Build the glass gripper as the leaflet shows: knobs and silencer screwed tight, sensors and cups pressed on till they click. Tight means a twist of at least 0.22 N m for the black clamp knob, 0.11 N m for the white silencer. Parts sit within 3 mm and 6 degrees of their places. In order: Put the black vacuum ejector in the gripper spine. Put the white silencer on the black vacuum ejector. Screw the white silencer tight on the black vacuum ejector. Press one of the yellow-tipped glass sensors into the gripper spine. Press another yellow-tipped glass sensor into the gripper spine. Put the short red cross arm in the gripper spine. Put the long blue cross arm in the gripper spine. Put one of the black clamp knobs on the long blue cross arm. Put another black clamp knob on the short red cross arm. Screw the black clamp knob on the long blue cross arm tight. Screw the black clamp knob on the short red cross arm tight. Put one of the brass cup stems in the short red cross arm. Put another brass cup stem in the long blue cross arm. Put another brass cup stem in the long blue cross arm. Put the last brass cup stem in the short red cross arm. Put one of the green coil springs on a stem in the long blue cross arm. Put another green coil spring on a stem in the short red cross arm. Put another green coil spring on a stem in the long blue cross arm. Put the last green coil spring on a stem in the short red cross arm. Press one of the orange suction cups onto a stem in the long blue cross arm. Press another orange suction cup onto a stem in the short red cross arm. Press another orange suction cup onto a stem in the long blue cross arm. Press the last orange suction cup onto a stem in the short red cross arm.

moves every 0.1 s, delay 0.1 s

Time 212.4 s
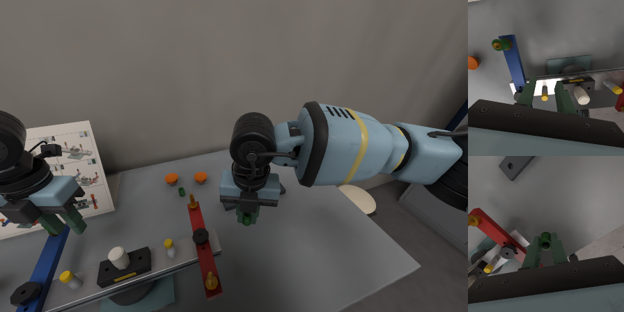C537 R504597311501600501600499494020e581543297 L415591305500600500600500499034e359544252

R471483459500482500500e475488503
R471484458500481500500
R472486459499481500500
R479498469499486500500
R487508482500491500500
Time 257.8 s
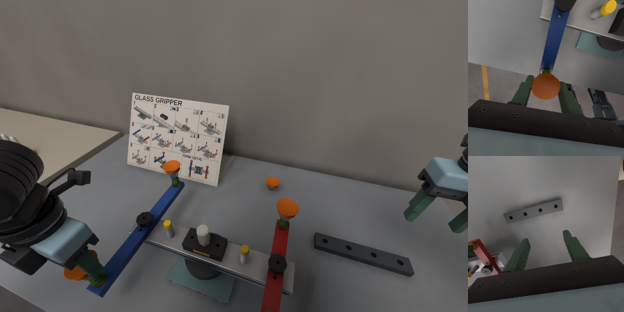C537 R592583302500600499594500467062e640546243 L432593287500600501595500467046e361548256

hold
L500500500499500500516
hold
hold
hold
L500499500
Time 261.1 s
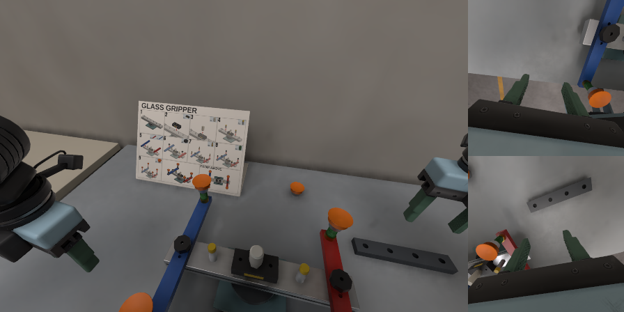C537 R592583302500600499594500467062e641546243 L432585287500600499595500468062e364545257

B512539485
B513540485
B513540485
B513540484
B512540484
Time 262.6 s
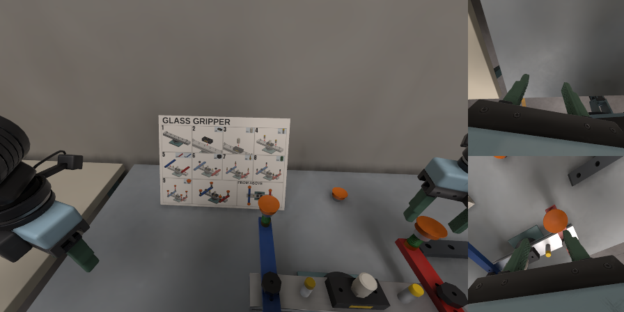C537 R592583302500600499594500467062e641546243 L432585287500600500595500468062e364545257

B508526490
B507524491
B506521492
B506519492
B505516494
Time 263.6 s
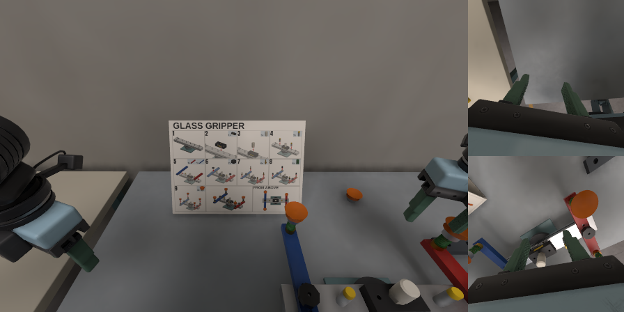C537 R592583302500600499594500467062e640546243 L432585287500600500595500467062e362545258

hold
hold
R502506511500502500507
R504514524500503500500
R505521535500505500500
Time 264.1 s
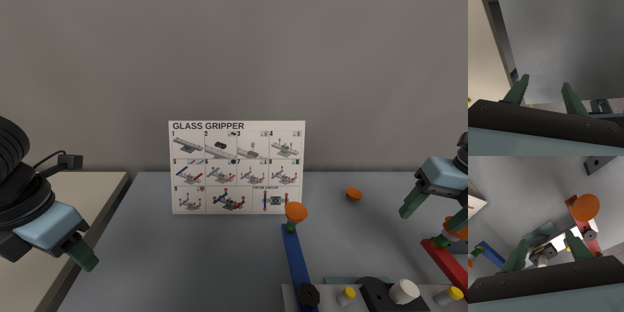C537 R593585305500600499594500466069e639547245 L432585287500600500595500468062e362545258

R507525541500506500500
R508528544500506500500
R508528545501506500500
R508528545501507499500
R508529544500507499500e481507528
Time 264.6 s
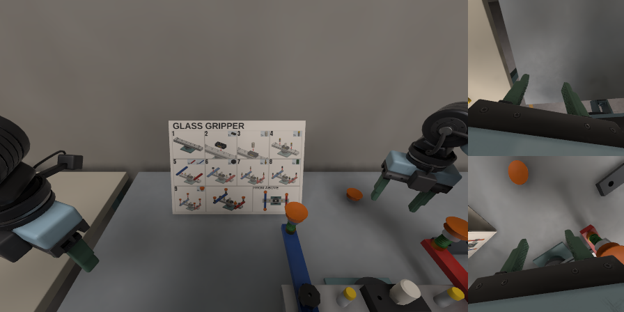C537 R596599327500600499590500456069e633551258 L432585287500600500595500468062e362545258

R507529544500506500500
R507529544501506500500
R507530544501506500500
R507528543501506500500
R506525533501505500500
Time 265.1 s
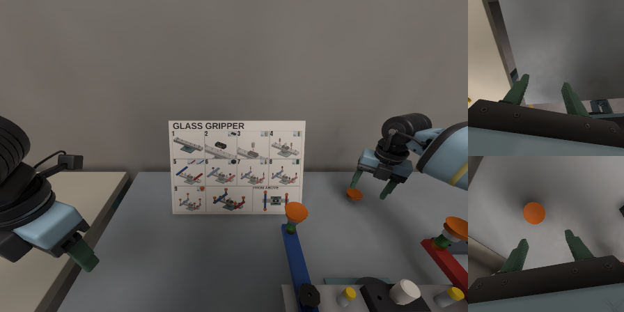C537 R600615351500600498584500445069e620557274 L432585287500600500595500468062e362545258

R504521521501504499500
R502512510
R501504504
hold
hold
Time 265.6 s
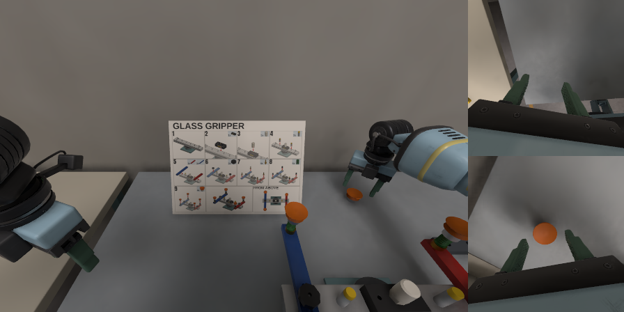C537 R602622359500600499581499442069e610560282 L432585287500600500595500467062e362545258

R499508501
R498517501
R498520501
R500517501
R500510500
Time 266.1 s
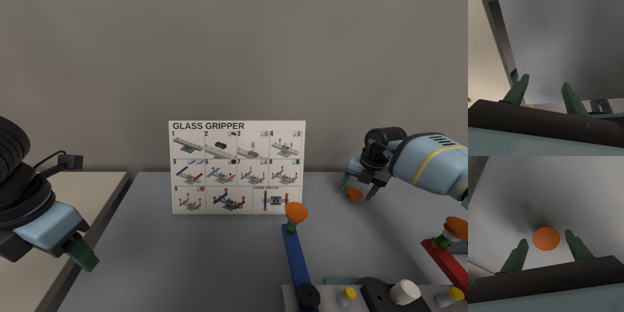C537 R602629359500600499581499442069e609563283 L432585287500600499595500468062e362545258

hold
hold
R500500500500500500461
hold
hold
hold
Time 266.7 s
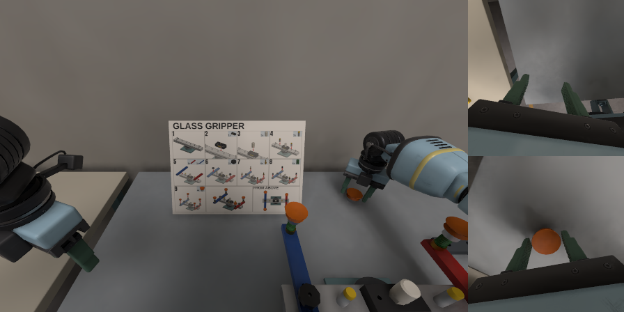C537 R601630359500600499581499442050e608564283 L432585287500600500595500468062e362545258

hold
hold
hold
hold
hold
R500487497500500500495
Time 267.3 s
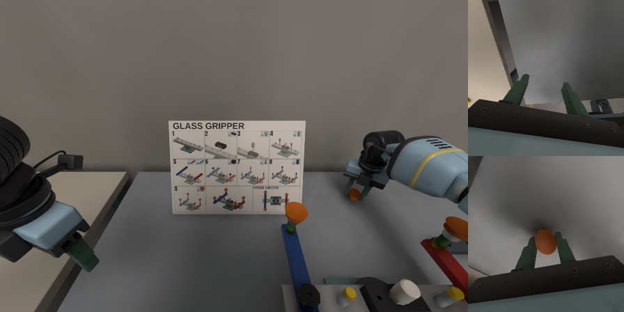C537 R601630359500600499581499442034e608564283 L432585287500600500595500468062e362545258

R501473492
R503463482
R505461470500499501500
R506460464500498501500
R506461462
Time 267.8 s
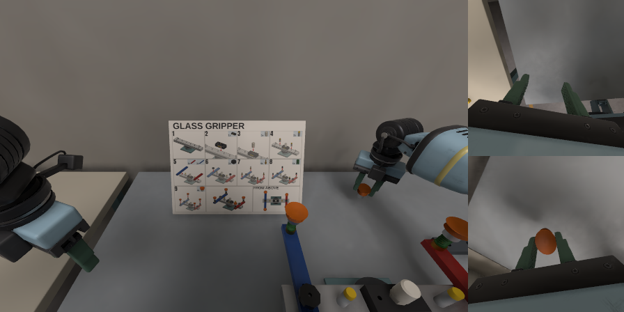C537 R603617352500600500582500442034e618558276 L432585287500600499595500468062e362545258

R505462462499499500500
R505463461499499500500
R505463461499498500500
R505462460
R506463460499499500500
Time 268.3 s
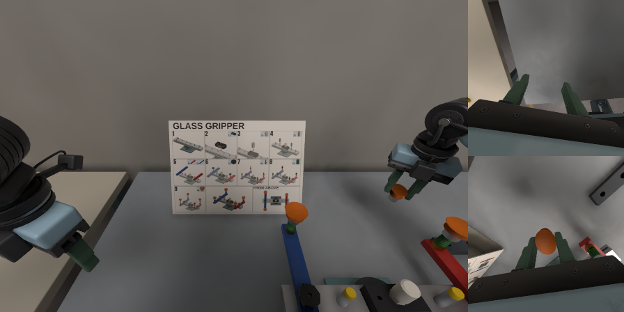C537 R605596331500600500583500444034e632551259 L432585287500600499595500468062e362545258

R506466459499499500500
R506475454499498500500
R507483450
R507492448500498500500
R507497447
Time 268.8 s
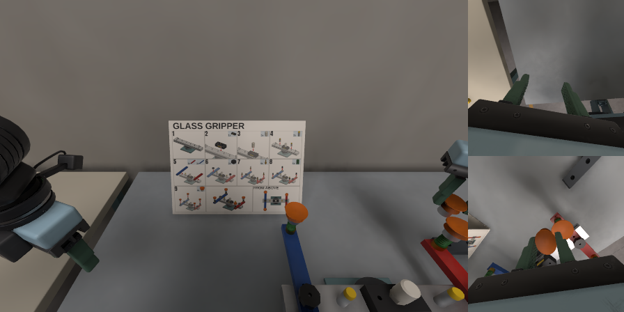C537 R608581307501600500584499446034e641547240 L432585287500600499595500468062e362545258

R507500446499498501500
R508500446
R508500446499498500500e502502443
R507500446e497506444
R507501446499498500500e492504442
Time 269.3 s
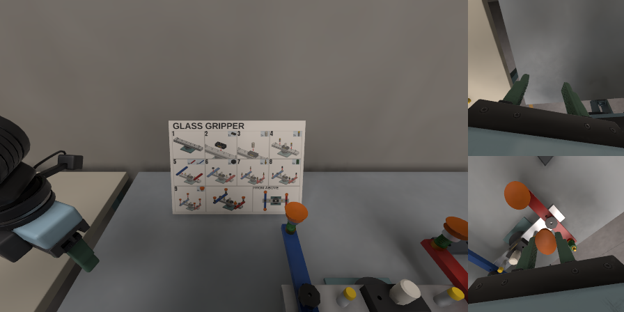C537 R612580279500600500586500449034e644546211 L432585287500600499595500468062e362545258

R507502449e487496440
R505508461e485490450
R503513475500499500500e486489463
R502509489500499500500e492493482
hold
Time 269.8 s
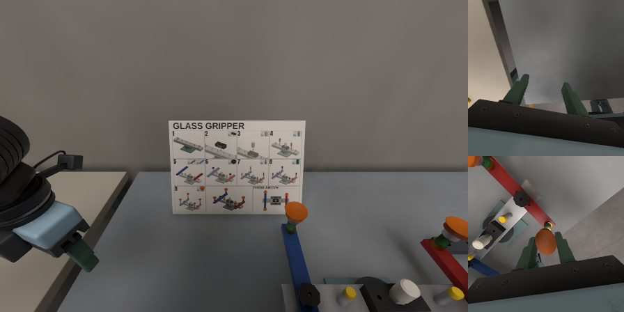C537 R615583256500600500587500451034e638544184 L432585287500600500595500468062e362545258

hold
hold
hold
R499502499
R498503499
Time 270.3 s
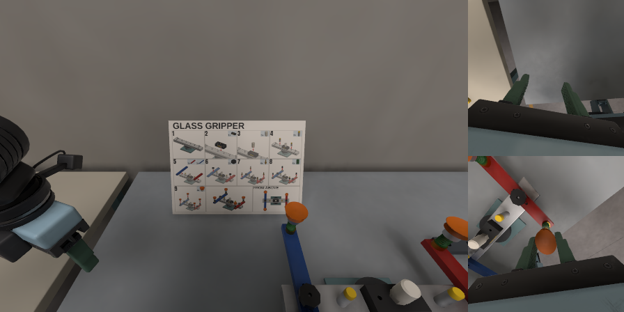C537 R615584255500600500587500451034e637543182 L432585287500600500595500468062e362545258

R498504498
R498504498
R498503498
R499503498
R499504499
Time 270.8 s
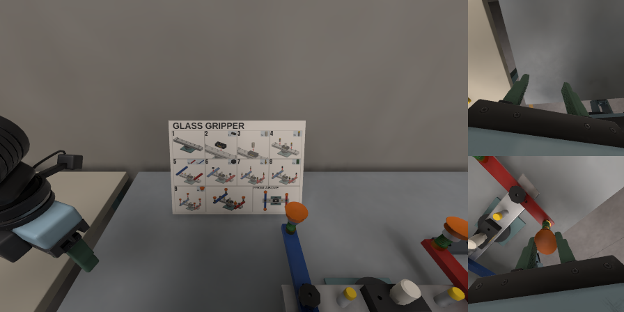C537 R614586254500600500587500451035e636543181 L432585287500600500595500468062e362545258

R500505499
R500506500
R500506500
R500505500
R500505500
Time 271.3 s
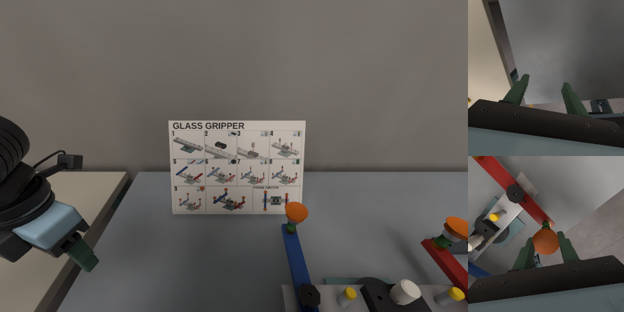C537 R614589254500600499587500451042e636543180 L432585287500600500595500468062e362545258

R500505500
R500505500
R500505500
R500506500
R500506500
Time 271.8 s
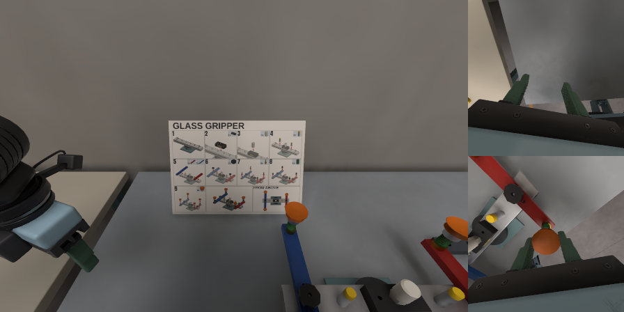C537 R614592254500600500587500451046e636543180 L432585287500600500595500468062e362545258

R500505500
R500505500
R500506500
R500508500
R500510500
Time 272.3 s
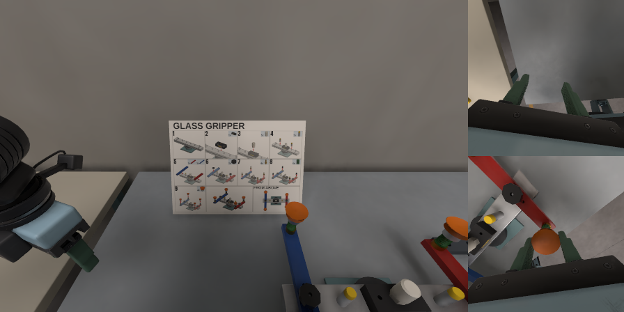C537 R614593254500600500587500451046e636542180 L432585287500600500595500468062e362545258

R501500501500500500500
R500500500
R500501500
R500501500500500500500
hold
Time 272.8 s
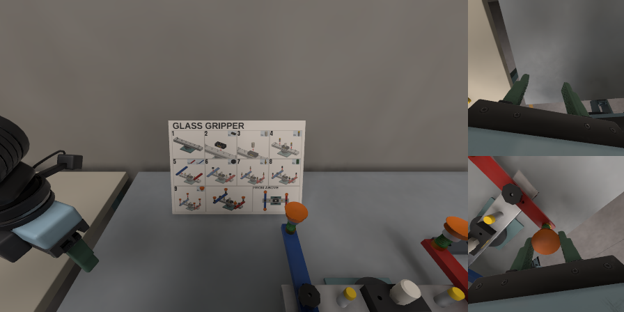C537 R614593254500600500587500451046e636542180 L432585287500600499595500468062e362545258

hold
R500500500
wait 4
R500500500500500500516
hold
hold
hold
